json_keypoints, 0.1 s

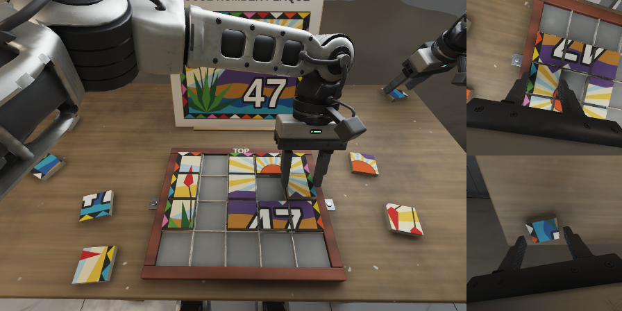R 621 -483 32, 31 8 -95, -25 97 0, 66. L 318 -134 42, -42 1 -91, 3 100 0, 51. Base. Head -1 53. Camera 114 -2 388, 61 -1 -80, -2 -100 0
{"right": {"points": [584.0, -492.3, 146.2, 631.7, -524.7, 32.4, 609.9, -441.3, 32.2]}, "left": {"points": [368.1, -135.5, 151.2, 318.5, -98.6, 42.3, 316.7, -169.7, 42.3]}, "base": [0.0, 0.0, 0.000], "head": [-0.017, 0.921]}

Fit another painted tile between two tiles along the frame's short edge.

{"right": {"points": [583.0, -492.3, 137.2, 630.7, -524.7, 23.4, 608.9, -441.3, 23.2]}, "left": {"points": [368.2, -136.4, 144.1, 318.4, -102.0, 35.3, 316.8, -168.3, 35.3]}, "base": [0.1, 0.0, 0.000]}
